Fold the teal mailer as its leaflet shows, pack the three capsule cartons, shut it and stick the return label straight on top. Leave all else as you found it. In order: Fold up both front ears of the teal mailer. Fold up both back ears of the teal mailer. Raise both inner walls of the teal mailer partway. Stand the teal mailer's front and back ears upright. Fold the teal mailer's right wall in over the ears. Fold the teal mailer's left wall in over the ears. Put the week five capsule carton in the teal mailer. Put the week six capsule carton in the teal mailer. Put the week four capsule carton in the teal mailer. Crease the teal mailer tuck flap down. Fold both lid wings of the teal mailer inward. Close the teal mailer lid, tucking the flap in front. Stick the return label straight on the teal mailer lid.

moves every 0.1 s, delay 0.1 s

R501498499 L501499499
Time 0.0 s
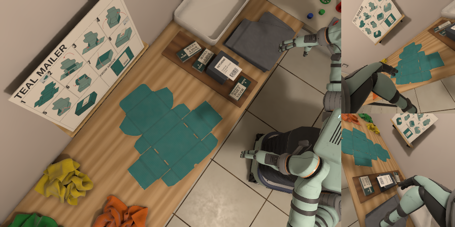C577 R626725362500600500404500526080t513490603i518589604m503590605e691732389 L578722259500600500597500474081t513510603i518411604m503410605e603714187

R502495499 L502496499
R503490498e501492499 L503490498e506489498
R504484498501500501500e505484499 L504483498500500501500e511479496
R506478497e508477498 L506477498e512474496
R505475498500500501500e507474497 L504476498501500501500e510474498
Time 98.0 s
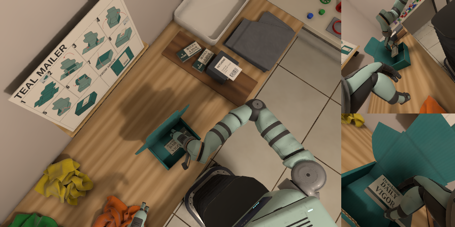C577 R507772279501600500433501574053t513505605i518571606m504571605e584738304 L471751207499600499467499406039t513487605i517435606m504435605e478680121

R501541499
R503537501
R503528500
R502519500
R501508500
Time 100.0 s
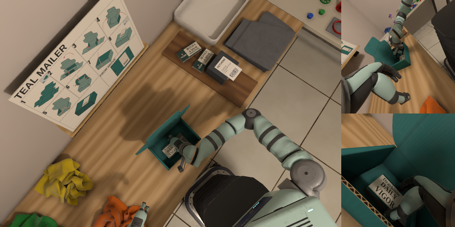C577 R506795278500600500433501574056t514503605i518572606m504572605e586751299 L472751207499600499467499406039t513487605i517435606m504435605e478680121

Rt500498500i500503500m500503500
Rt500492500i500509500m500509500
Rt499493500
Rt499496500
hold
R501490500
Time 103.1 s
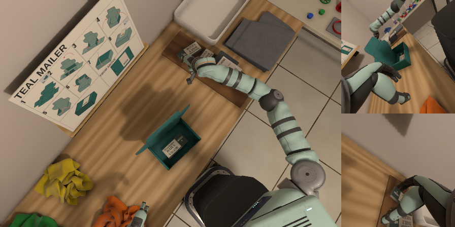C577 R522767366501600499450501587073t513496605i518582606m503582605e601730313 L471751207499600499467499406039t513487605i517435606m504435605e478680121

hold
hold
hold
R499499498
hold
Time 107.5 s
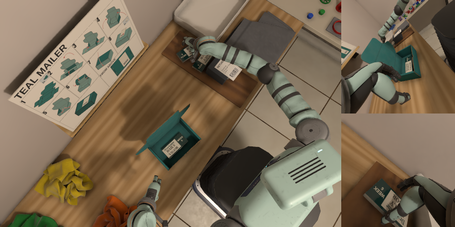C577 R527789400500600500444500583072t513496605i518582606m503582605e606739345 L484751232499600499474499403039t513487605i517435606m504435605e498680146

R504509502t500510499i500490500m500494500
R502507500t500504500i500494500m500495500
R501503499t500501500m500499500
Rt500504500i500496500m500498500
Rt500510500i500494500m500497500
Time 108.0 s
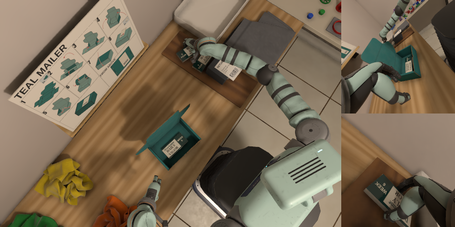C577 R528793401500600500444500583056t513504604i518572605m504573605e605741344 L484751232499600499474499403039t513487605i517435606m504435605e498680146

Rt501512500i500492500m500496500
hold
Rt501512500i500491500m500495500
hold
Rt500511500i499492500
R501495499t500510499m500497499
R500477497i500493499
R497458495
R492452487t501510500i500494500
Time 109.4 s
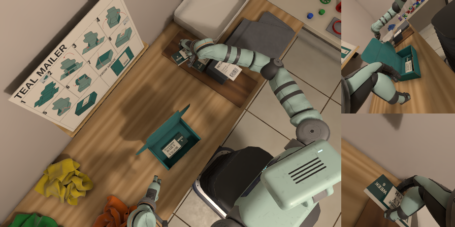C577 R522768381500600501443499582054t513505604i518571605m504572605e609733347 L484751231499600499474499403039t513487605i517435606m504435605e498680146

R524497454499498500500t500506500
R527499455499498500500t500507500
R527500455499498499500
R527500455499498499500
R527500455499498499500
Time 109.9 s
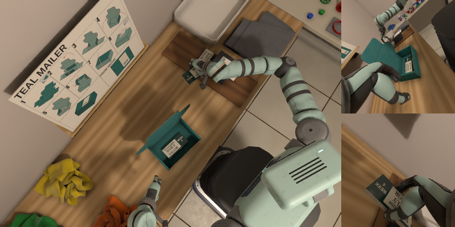C577 R533767358499600501440499580054t513505604i518571605m504572605e620735349 L484751232499600499474499403039t513487605i517435606m504435605e498680145

R527500455499498499500
R527500455499498499500
R524500453499498500500
R516500451499498499500
R506500450499498499500
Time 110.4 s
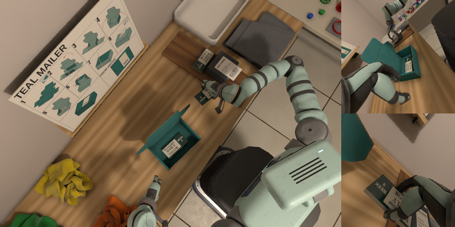C577 R546767333499600501437499578054t513505604i518571605m504572605e627734350 L484751231499600499474499403039t513487605i517435606m504435605e497680146

R494499450499498499500
R483499452499498499500
R475499455499498500500
R471499458499498500500
R468498461
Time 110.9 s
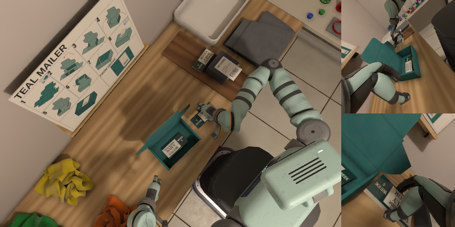C577 R538768307500600500434500575054t513505604i518571605m504572605e605732346 L484751231499600499474499403039t513487605i517435606m504435605e497680146

R466498463e452499474
R464499464e457503470
R463499466e462503468
R463499467e466504466
R464503468e471509465
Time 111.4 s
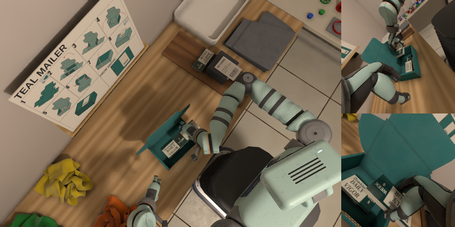C577 R517768287501600500434500575054t513505604i518571605m504572605e578730331 L484751231499600499474499403039t513487605i517435606m504435605e498680146

R473517476
R484532486
R494538494
R499536499
R501529501
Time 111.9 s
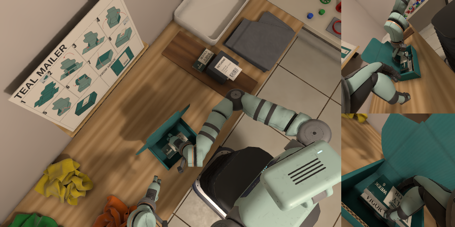C577 R505783277501600500434500575054t513505604i518571605m504572605e569739317 L484751231499600499474499403039t513487605i517435606m504435605e498680146

R502519501
R502509500
hold
hold
hold
hold
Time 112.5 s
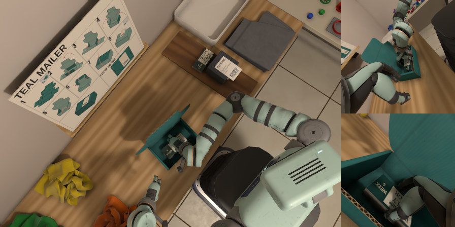C577 R505790278500600500434500575054t513505604i518571605m504572605e571745316 L484751231499600499474499403039t513487605i517435606m504435605e498680146

R501498501
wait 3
Rt500503500i500498500m500499500
Rt499500500i500499500m500499500
Rt500499500i500501500m500501500
Rt500498500i500502500m500502500
Rt500498500i500503500m500503500
Rt500497500i500503500m500504500
Rt500495500i500507500m500507500
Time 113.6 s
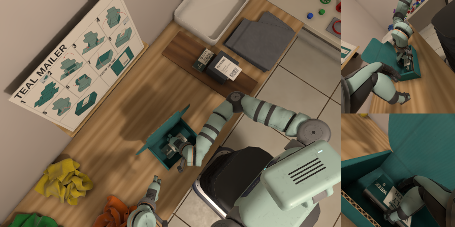C577 R505790278500600500434500575058t512503604i518573605m503574605e571745316 L484751231499600499474499403039t513487605i517435606m504435605e498680146

hold
hold
hold
R502490501
R502474501
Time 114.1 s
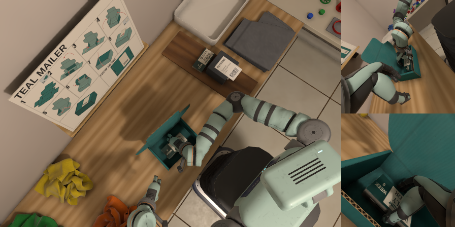C577 R505790278500600500434500575070t512498604i518580605m503580605e571745316 L484751231499600499474499403039t513487605i517435606m504435605e498680146

R505463503
R513458509
R523464517
R533478526
R539488533
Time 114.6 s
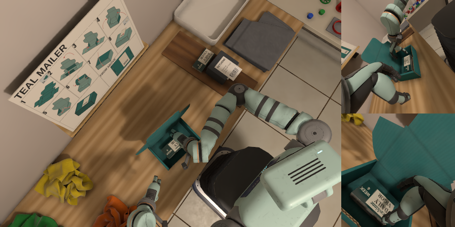C577 R511773282500600500434500575070t512498604i518580605m503580605e572735324 L484751231499600499474499403039t513487605i517435606m504435605e497680146

R540493535500499499500e537497535
R539494536e542501532
R537494538500499499500e547502529
R535493539500498499500e551503526
R534494541501498499500e555504522
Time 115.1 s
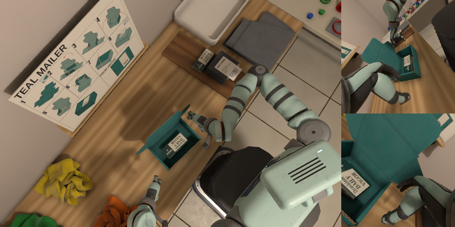C577 R531768301499600499432500573070t512498604i518580605m503580605e595733342 L484751232499600499474499403039t513487605i517435606m504435605e498680146

R530494544501498500500e557504516
R525494546500498500500e556502511
R518494548500497499500e551500507
R511494550501497500500
R504495551501497500500
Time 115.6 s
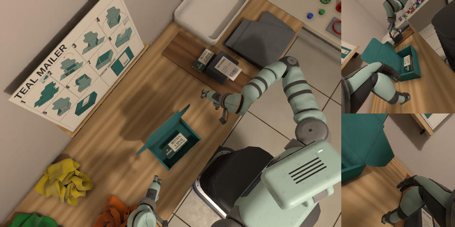C577 R547765328500600499428500569070t512498604i518580605m503580605e630734350 L484751232499600499474499403039t513487605i517435606m504435605e498680146

R499496551501497500500
R496496551501497500500
R494496551501497500500
R494496550500497500500
R494495550500497500500
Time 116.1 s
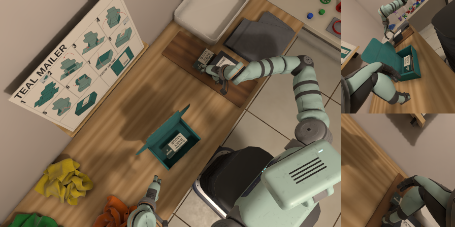C577 R546763355500600500424500566070t512498604i518580605m503581605e637733350 L484751232499600499474499403039t513487605i517435606m504435605e498680146

R494496550501497501500
R494498550501497501500
R494507546501497500500
R495522537
R497535524501499500500
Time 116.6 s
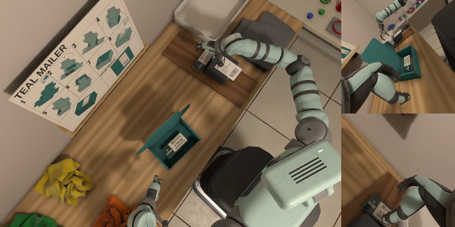C577 R543764383500600499421501561070t512498604i518580605m503581605e632733350 L484751232499600499474499403039t513487605i517435606m504435605e498680146

R499542509501499500500
R499543500
R500539497
R500527498
R500511499
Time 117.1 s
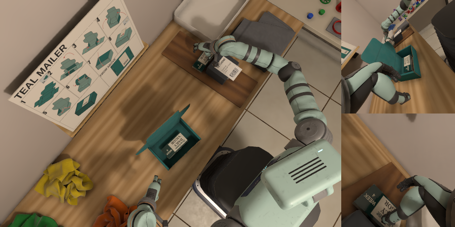C577 R543786390500600500420500560070t512498604i518580605m503581605e629744347 L484751232499600499474499403039t513487605i517435606m504435605e498680146

hold
hold
hold
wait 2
R500499498
hold
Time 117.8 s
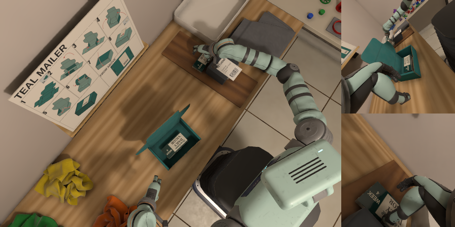C577 R542789389500600500420500560070t512498604i518580605m503581605e629745346 L484751232499600499474499403039t513487605i517435606m504435605e498680146

hold
hold
R507498497
R512499495
R509503496
R503506499
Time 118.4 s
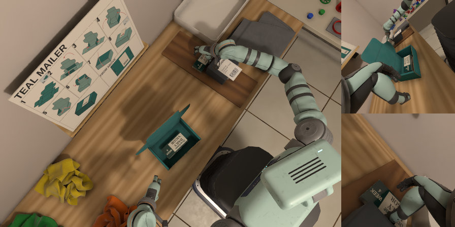C577 R545789388500600500420500560070t512498604i518580605m503581605e632745346 L484751232499600499474499403039t513487605i517435606m504435605e498680146

R499504501
R497502502
R496503502
R497505502
R499503501
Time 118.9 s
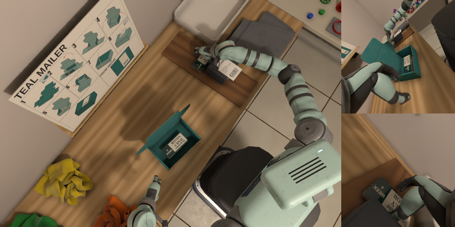C577 R544792389500600500420500560070t512497604i518580605m503581605e631747345 L484751232499600499474499403039t513487605i517435606m504435605e498680146

hold
hold
Rt500504500i500497500m500497500
Rt500506500i500495500m500495500
Rt500506500i500495500
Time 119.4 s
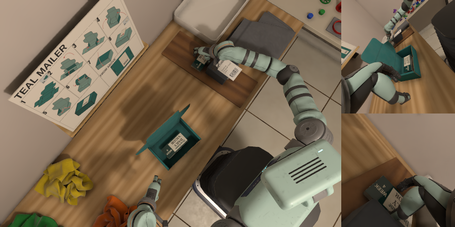C577 R543793389500600500420500560067t513499604i518579605m503579605e630747345 L484751232499600499474499403039t513487605i517435606m504435605e498680146

Rt500506500i500495500m500495500
Rt500505500i500495500m500495500
Ri500498500m500499500
Rt500507500i499496500m500499500
Rt501512500i499493500m500498500
Rm500497500
Rt501512500i500491500m500495500
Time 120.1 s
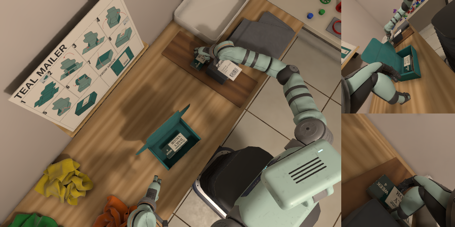C577 R543793389500600500420500560053t513507604i518573605m503574605e630747345 L484751232499600499474499403039t513487605i517435606m504435605e498680146

Rm500495499
Rt500510499
Ri500492500m500496499
Ri500493500m500497500
Rt500510500
R501495499t500508500i500495500m500498500
R501477500
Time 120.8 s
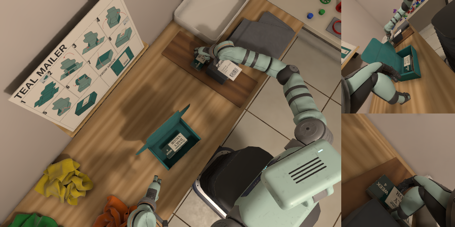C577 R543793389500600500420500560053t512507604i518572605m503573605e630747345 L484751232499600499474499403039t513487605i517435606m504435605e498680146

R500457499
R498450495t501509500
R495452491i500494500
R487464478
R480478464t501510500
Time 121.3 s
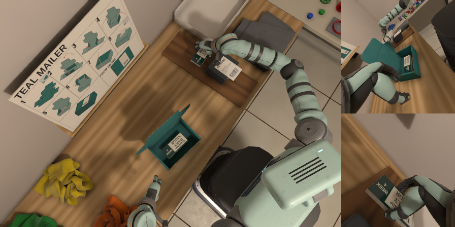C577 R542773387500600500420500560053t512506604i518572605m503573605e630738349 L484751232499600499474499403039t513487605i517435606m504435605e498680146

R486487456500502500500m500497500
R497492452500503500500t501511500i500493500
R509495451499503500500
R517499452499503500500t500512499i499492499m500496499
R520500453499504500500
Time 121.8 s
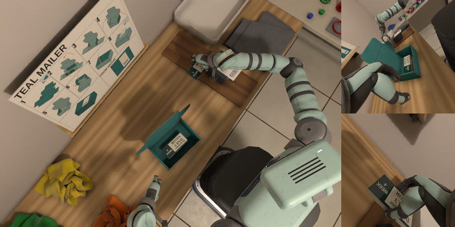C577 R537767364500600501422500563053t513507605i518572605m503573606e629736349 L484751232499600499474499403039t513487605i517435606m504435605e498680146

R520500453499504500500
R519501453499504500500
R518501452499504499500t501510499i500493500m500497500
R512501451499503499500i500494500
R504501450499503499500t501508500i500495500m500498500
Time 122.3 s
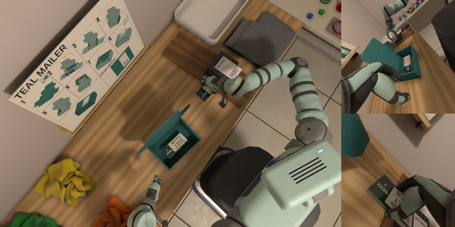C577 R547767337499600501428499569052t512507604i517572605m503573605e633736349 L484751232499600499474499403039t513487605i517435606m504435605e498680146

R495500451500504499500t500507500e458504497
R486499452500503500500t500506500i500496500m500498500
R478499455499503500500
R473498458t500507500
R469498460499502500500t500508500i500495500
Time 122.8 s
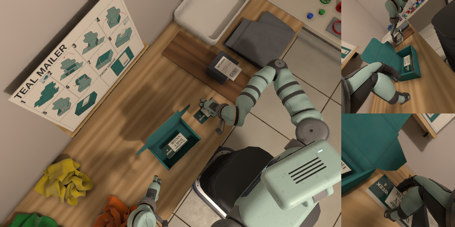C577 R541768311500600501432499573053t512506604i518572605m503573605e609736347 L484751232499600499474499403039t513487605i517435606m504435605e498680146

R467499463e450496475
R466499465e455501472
R465499466e460502470
R464498467e464503467
R464500468t501509500e468505465
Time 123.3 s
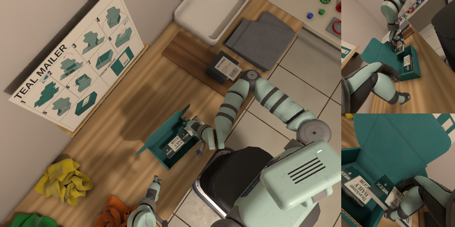C577 R519768289501600500433500575053t512506604i518572605m503573605e576732329 L484751231499600499474499403039t513487605i517435606m504435605e498680146

R469511472m500497500e477514467
R475521478e486521471
R486529489i500494501e496525482
R497532497
R502527501
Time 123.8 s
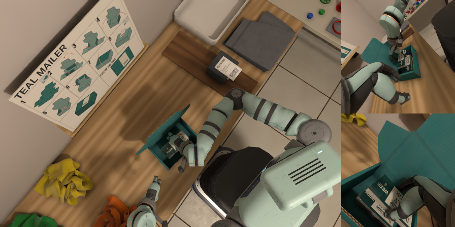C577 R505777278501600500433500575053t513507605i518573605m503573605e569739317 L484751231499600499474499403039t513487605i517435606m504435605e498680146

R502518501t500511499i500492499m500496499
R501509500
Rt500512499
Rm500497500
R502498501t501510500i500494500
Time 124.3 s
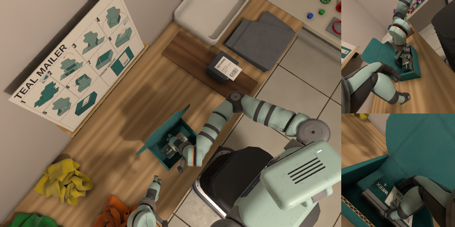C577 R505786278500600500433500574052t512507604i518572605m503572605e571745316 L484751231499600499474499403039t513487605i517435606m504435605e498680146

Rt501507500i500496500m500498500
Rt500502500i500499500m500499500 L502498500500501500500
R501495500t500499500i500501500m500501500 L502498500501502499500
R502483499t500499500i500501500 L502498500
R503469498t500499500i500502500m500502500
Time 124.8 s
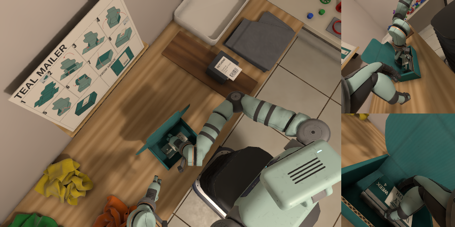C577 R505785278500600500433500574055t512505604i518573605m503574605e570744317 L484751231500600500473500404039t513487605i517435606m504435605e497681145

R504458497t500498500i500502500m500503500e490467504
R505451496t500495500i500505500m500505500e488453506
R506449495i500504500m500503500
R506450495t500497500e492448502
R507449494e495443500
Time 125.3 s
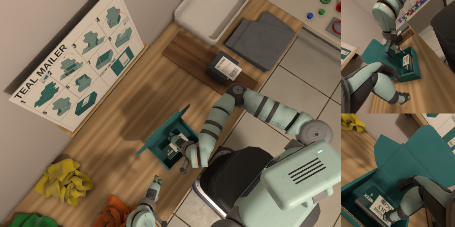C577 R507761276499600500433500574064t512501604i518578605m503578605e565719320 L484751232500600500473500404039t513487605i517435606m504435605e497681145

R507449494e499442498
R507450496e503447497
R506450501e507458499
R503455513499500500500
R499462526499499501500
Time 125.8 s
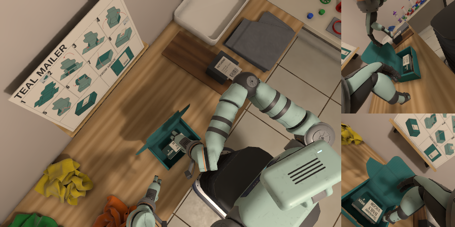C577 R510736274499600500433500574065t512500604i518578605m503578605e567696319 L484751231500600500473500404039t513487605i517435606m504435605e497681146

R495474538499499501500
R493484546498499501500e514518523
R492489548498499501500e513525522
R492490548499499502500e512524518
R492490548499499502500e511522515
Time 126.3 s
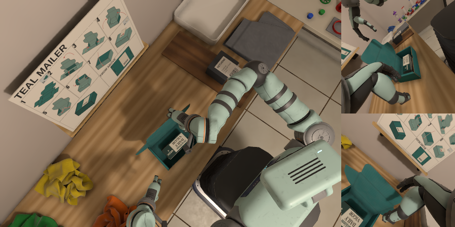C577 R507723295498600496432501573065t512500604i518578605m503578605e576698330 L484751232500600500473500404039t513487605i517435606m504435605e497681146

R492490547499499502500e510520512
R492491547499499502500e508518509
R493491545499499502500e505514506
R497495527
R500498508
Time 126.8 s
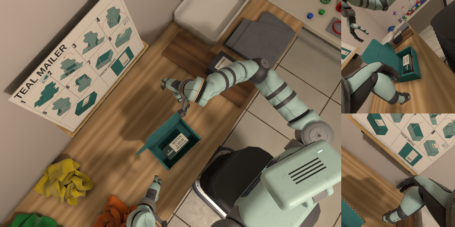C577 R502718321495600493430502571065t512500604i518578605m503578605e581708336 L484751232500600500473500404039t513487605i517435606m504435605e497680145

hold
hold
hold
hold
hold
L502498500
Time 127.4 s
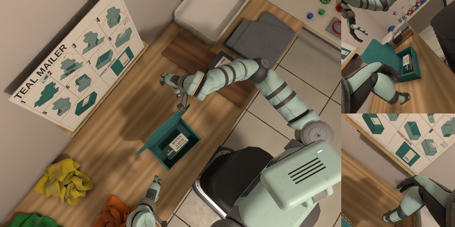C577 R501718324495600493430501571065t512500604i518578605m503578605e581708337 L484751232500600500473500404039t513487605i517435606m504435605e497680145

R503498500
L502498500
hold
hold
B497502500
B489509498
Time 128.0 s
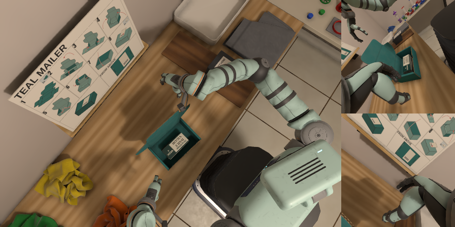C577 R502718324495600493430501571065t512500604i518578605m503578605e582708337 L485751232500600500473500404039t513487605i517435606m504435605e497680146

B479517496
B469525495
B461532494
B456536493
B455537493
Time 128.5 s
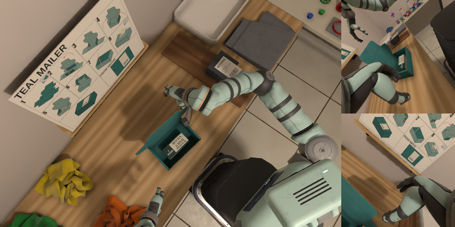C577 R505718309494600493431501572065t512500604i518578605m503578605e585708320 L487751217500600500471500404039t513487605i517435606m504435605e499680130

B457536493
B462531494
B469525495
B479517497
B490508499
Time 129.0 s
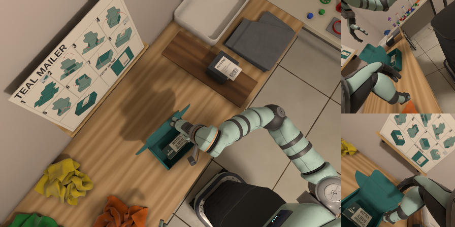C577 R509718281494600494433501574065t512500604i518578605m503578605e590709292 L489751190500600500469500405039t513487605i517435606m504435605e498681104

hold
hold
hold
hold
hold
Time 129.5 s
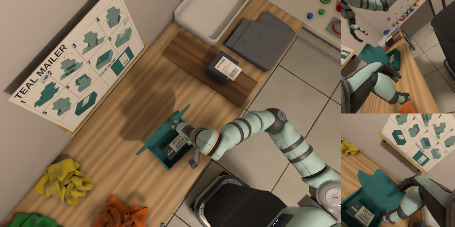C577 R510718280494600493433501574065t512500604i518578605m503578605e590708289 L489751189500600500469500405039t513487605i517435606m504435605e498680101

hold
hold
R501500502
hold
Rt500501500i499498500m500499500
